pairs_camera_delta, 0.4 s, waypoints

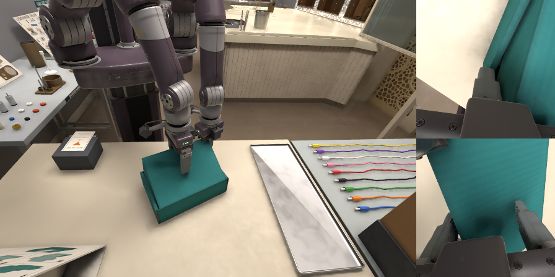R -91 66 612, -7 76 65, 51 59 -63, 81. L -3 39 724, -6 77 64, -76 38 -53, 0. Base. Camera 581, 6 -77 -64

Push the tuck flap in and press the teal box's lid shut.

R: position x=+1 y=+9 z=+6 rotation rx=-0.3 ry=+0.6 rz=+0.0 grip=-1 | L: position x=+0 y=+5 z=+5 rotation rx=+0.2 ry=+0.1 rz=-0.1 grip=+1 | base forward=+0 left=+0 turn_left=+0.0
